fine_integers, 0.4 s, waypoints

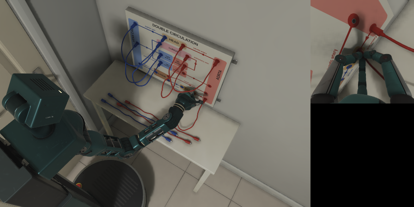R 678 -142 122, 80 9 -60, -59 -7 -80, 6, tips 0 -9 152, 11 6 151, -11 6 150. Base. Camera 29 -455 1262, 37 33 -87, 64 -76 -2
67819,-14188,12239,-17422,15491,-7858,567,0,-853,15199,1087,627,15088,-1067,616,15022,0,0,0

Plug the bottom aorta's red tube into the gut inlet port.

67525,-14195,12233,-17400,15466,-7873,0,0,-488,14965,602,336,14876,-592,330,14905,0,0,0
